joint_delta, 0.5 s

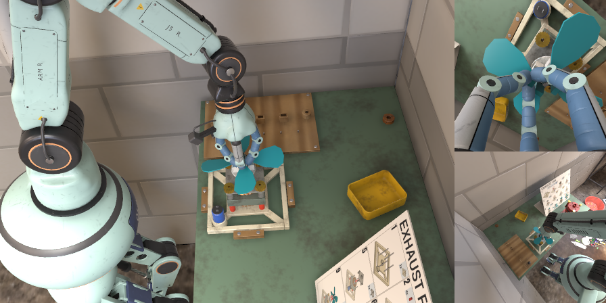R joints 7 4 129 -16 39 -73, 333 -90 162, 1 -19 -98, 21 96 -18, 4, tips 0 -5 145, 10 3 144, -14 5 146. Torso joints 275. Base. Camera 215 -779 1035, 8 64 -77, 96 -25 -10

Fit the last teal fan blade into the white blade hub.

R496521499491492540501t500513493i478491486m524489484 B500500500
